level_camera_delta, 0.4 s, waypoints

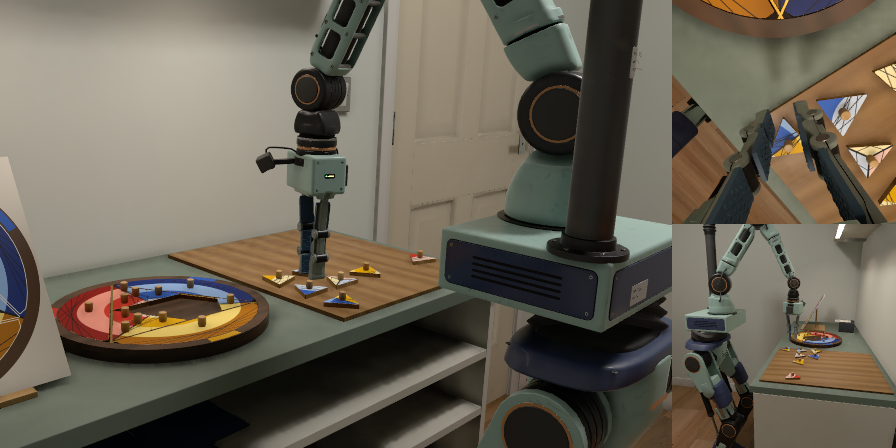R -27 328 1144, -1 100 0, -48 0 88, 24. Base. Camera 410, 1 22 98, 100 -4 0

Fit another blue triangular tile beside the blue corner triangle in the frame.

R553508515501499499500 B500500500
